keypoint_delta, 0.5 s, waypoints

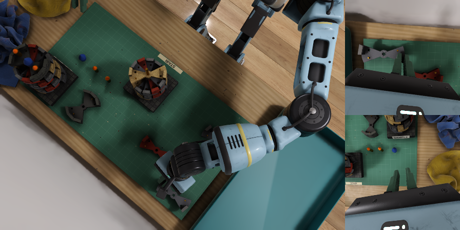R -285 918 502, -20 90 -38, -89 0 46, 18. L -33 1022 -19, -34 90 -28, -64 0 77, 7. Base. Camera 1080, -1 98 18, 100 1 0

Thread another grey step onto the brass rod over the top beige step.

R500500500 L509442532493499529472499533 B500500500
